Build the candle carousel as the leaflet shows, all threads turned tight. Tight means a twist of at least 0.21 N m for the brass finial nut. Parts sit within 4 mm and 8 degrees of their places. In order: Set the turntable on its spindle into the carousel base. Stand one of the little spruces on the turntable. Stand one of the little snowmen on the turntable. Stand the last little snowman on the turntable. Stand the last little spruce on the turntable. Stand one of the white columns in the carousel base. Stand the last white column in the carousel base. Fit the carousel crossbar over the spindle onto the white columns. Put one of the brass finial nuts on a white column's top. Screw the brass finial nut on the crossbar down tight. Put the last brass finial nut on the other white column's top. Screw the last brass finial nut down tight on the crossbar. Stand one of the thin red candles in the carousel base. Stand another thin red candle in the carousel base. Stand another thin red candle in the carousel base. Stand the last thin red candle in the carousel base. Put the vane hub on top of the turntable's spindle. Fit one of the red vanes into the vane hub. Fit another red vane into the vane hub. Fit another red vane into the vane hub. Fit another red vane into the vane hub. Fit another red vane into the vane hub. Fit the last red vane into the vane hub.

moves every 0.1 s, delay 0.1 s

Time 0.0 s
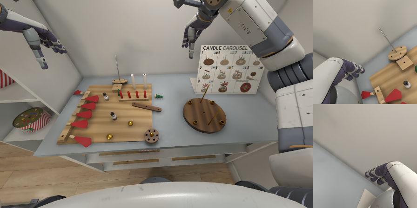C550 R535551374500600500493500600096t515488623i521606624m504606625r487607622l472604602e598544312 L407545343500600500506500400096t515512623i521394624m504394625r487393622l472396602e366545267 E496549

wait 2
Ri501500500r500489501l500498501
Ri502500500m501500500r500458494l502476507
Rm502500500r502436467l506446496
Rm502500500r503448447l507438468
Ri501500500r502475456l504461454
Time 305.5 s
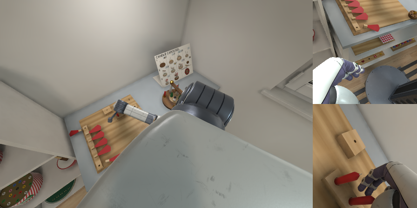C555 R433677357516597520421500561028t515525624i524569626m506568625r490540566l479539560e522633304 L434630174568574501541463417096t515512623i521394624m504394625r487393622l472396602e480589111 E442555

Rt500505500i500493499m500495500
Rt500505500i499493499m500495500
Rt500504500i500494500m500495500
Rt500504500i500495500m500495500
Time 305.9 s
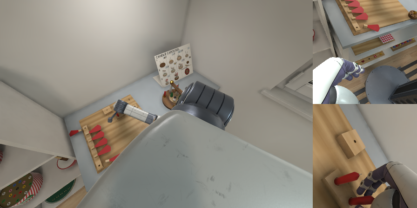C555 R433677357516597520421500561015t515531624i524560625m506562625r490540566l479539560e522633304 L434630174568574501541463417096t515512623i521394624m504394625r487393622l472396602e480589111 E442555

Rt500505500i500495500m500495500
Rt501500500i500499500m500495500
Rt501500500m500495500
Rt501504499i499497499m500499499
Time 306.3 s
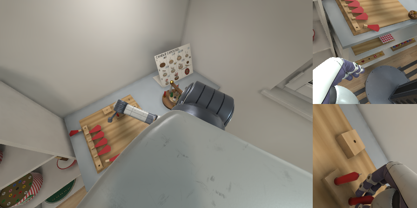C555 R433677357516597520421500561008t515533625i524556626m506556626r490540566l479539560e522633304 L434630174568574501541463417096t515512623i521394624m504394625r487393622l472396602e480589111 E442555

Rt500509498i499495499m500499499r500500498l500500498
Rm500500499r500500497l500500497
Rt500507498i499496499
Rr500500497l500501498
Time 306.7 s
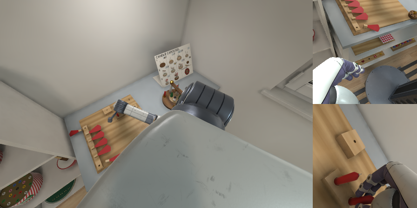C555 R433677357516597520421500561006t514534625i524556626m506556626r490540564l479539558e522633304 L434630174568574501541463417096t515512623i521394624m504394625r487393622l472396602e480589111 E442555

Rm500497498r500501498l500501498
hold
hold
R500489500
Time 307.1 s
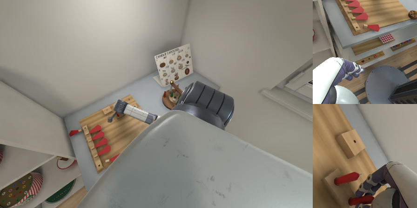C555 R433677357516597520421500561006t514534625i524556626m506556625r490541561l478540555e522633304 L434630174568574501541463417096t515512623i521394624m504394625r487393622l472396602e480589111 E442555

R501477500
R508472502500501501500
R518475503500502500500t502507498m500498499r500500499l500500499
R535478504500504500500
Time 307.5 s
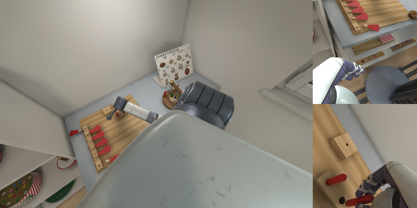C555 R435668358515597520421499562006t514534625i524556626m506556625r490541561l478540555e523633305 L434630174568574501541463417096t515512623i521394624m504394625r487393622l472396602e480589111 E442555

R550481506499507500500
R561485508499509501500
R565487509499511501500i499495498
R568490510499512500500
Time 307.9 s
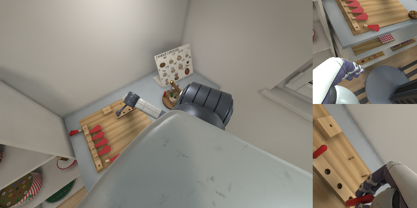C555 R456661360516597518428499570006t514535624i524556626m506556625r490541561l478540555e537633303 L434630174568574501541463417096t515512623i521394624m504394625r487393622l472396602e480589111 E442555

R568491510499513500500r500501499
R568493509499514500500
R568493509498515501500l501501499
R568495509498515501500
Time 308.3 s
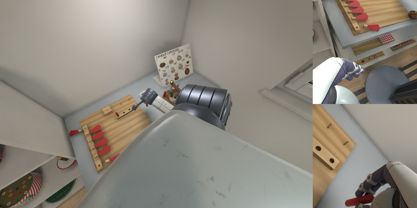C555 R488657364518598512445500584006t514535624i524556626m506556625r490542560l478540554e560628294 L434630174568574501541463417096t515512623i521394624m504394625r487393622l472396602e480589111 E442555

R568496510499514501500
R569498510500513500500
R567500509500512500500
R564503508499510500500
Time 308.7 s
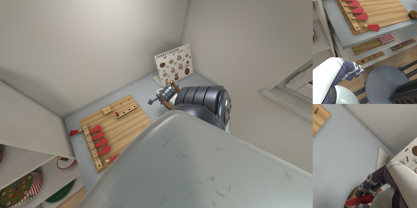C555 R512656368518598508460500592006t514535624i524556626m506556625r490542560l479541554e571622287 L434630174568574501541463417096t515512623i521394624m504394625r487393622l472396602e480589111 E442555

R558506508499508500500
R544512506500505500500
R529517504500503500500
R513521501
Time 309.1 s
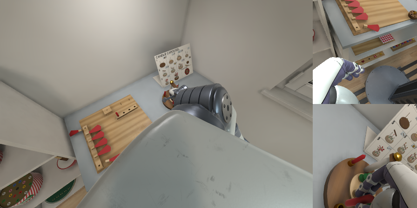C555 R533659370518598505469501595006t514535624i524556626m506556625r490542560l479541554e580615279 L434630174568574501541463417096t515512623i521394624m504394625r487393622l472396602e480589111 E442555

R504522500
R499515500
R499506500
hold
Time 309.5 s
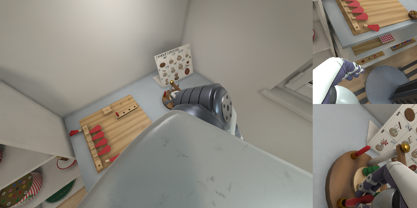C555 R536666371519598505470501595006t514535624i524556626m506556625r490542560l479541554e580616276 L434630174568574501541463417096t515512623i521394624m504394625r487393622l472396602e480589111 E442555

hold
hold
R501502500502500502500
R502503500504500503500
R502504500
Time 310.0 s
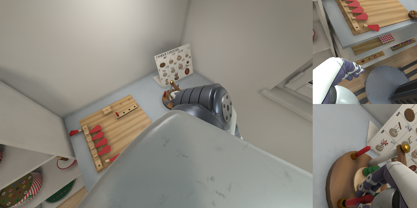C555 R536667371518598506470500595006t514535624i524556626m506556625r490542560l479541554e580616275 L434630174568574501541463417096t515512623i521394624m504394625r487393622l472396602e480589111 E442555

R500504500
R500504500
R500505500
R500506500
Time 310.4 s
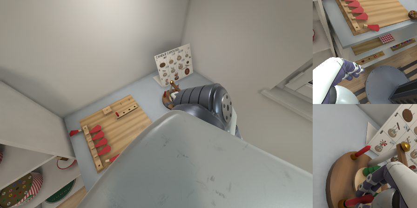C555 R536668371516598508470497595006t514535624i524556626m506556625r490542560l479541554e579616274 L434630174568574501541463417096t515512623i521394624m504394625r487393622l472396602e480589111 E442555

R500506500
hold
hold
hold
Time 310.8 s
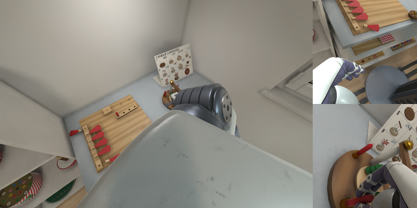C555 R536670371516598508470497595006t514535624i524556626m506556625r490542560l479541554e578617273 L434630174568574501541463417096t515512623i521394624m504394625r487393622l472396602e480589111 E442555

R500506500
R500510500
R500508500
hold
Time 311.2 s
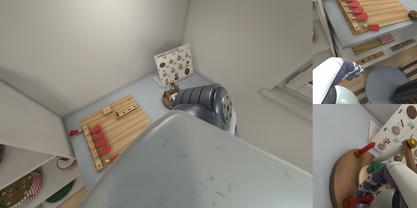C555 R536673371516598508470497595006t514535624i524556626m506556625r490542560l479541554e578617273 L434630174568574501541463417096t515512623i521394624m504394625r487393622l472396602e480589111 E442555

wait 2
Rt501504499i499497499m500499500
Rt499500500i500499500m500499500
Rt500498500i500502500m500502500
Rt500496500i500504500m500504500
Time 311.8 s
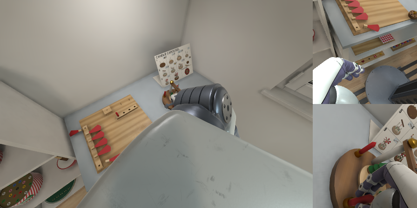C555 R536673371516598508470497595007t514534625i524556626m506556625r490542560l479541554e578617273 L434630174568574501541463417096t515512623i521394624m504394625r487393622l472396602e480589111 E442555

Rt501490500i501511499m500512500r500499502l500499501
Rt501492500i499512499r500498503l500499502
Rt501496500i499508500m500507500r500499505
Ri499503500l500500502
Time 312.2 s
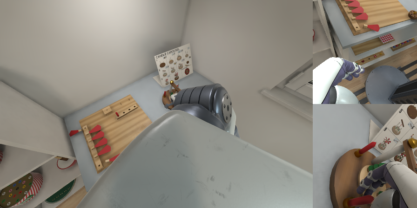C555 R536673371516598508470497595024t515526625i525565625m506566625r491541561l479540555e578617273 L434630174568574501541463417096t515512623i521394624m504394625r487393622l472396602e480589111 E442555

Ri500499500r500500502l500500502
Ri500499500r500500502
R500494500l500500502
R500484500e507494502
